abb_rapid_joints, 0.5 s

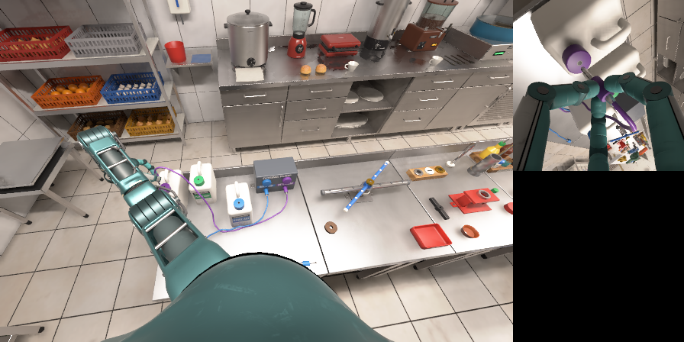R joints -48 58 52 9 -104 97, 513 391 245, 40 -33 -86, 55 -66 51, 10, tips 0 -8 147, 14 8 151, -14 8 150. Torso joints 741. Base. Camera 105 2 829, 61 1 -79, 2 -100 0
MoveAbsJ [-47.8,57.9,51.6,9.2,-103.8,97.5], vmax, fine, tool0;
g_MoveTo 10.5;
Set_thumb [0.0,-8.1,147.0];
Set_index [14.1,8.1,150.6];
Set_middle [-14.1,8.1,150.4];
Set_torso [741.4];
Set_base [0.0,0.0,0.0];

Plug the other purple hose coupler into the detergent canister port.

MoveAbsJ [-50.2,57.9,48.5,2.5,-102.0,94.7], vmax, fine, tool0;
g_MoveTo 0.0;
Set_thumb [0.0,-4.5,145.5];
Set_index [-12.9,-1.8,133.1];
Set_middle [13.0,-0.9,133.5];
Set_base [0.1,0.0,0.0];
